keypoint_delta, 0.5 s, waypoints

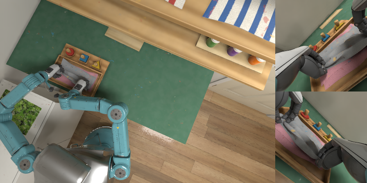R -340 1037 142, 0 100 0, 41 0 91, 8, tips 15 36 123, 21 59 125, 4 60 125. L -497 1035 234, -1 100 0, -40 0 -92, 12, tips 15 -33 124, 22 -60 126, 4 -61 126. Base. Camera 1932, 0 99 11, 100 0 0

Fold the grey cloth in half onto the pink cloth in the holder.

R491483480497501492503501507t500495501i500503501m500503500 L498483495492501484506501517t500509500i499491500m500491499
